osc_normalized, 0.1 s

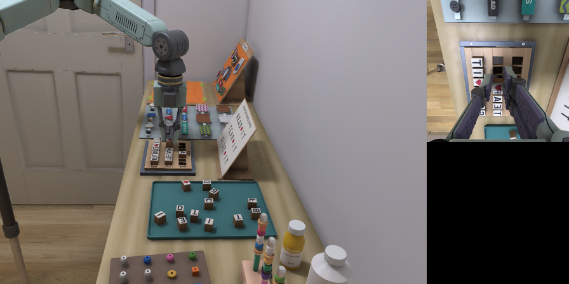R 583 287 57, 0 0 -100, 93 38 0, 18. Base. Camera 942 -554 493, -24 86 -44, 95 30 6

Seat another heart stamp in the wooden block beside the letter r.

[0.000, 0.000, -0.023, 0.000, 0.000, 0.000, 0.83, 0.000, 0.000, 0.000]
